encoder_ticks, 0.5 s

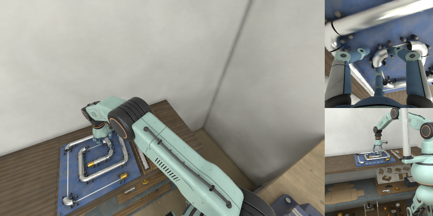R joints -25 59 59 0 58 -110, 561 293 827, -6 4 -100, -71 70 7, 48, tips 0 -33 147, 27 16 146, -28 16 147. Torso joints 276. Base. Camera 45 173 1529, 63 -32 -71, -45 -89 0
1762,2715,2714,2052,2704,792,48,0,-33,147,27,16,146,-28,16,147,276,0,0,2048

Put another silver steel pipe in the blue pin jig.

1765,2678,2735,2048,2717,813,48,0,-32,147,28,17,147,-28,16,147,276,0,0,2048
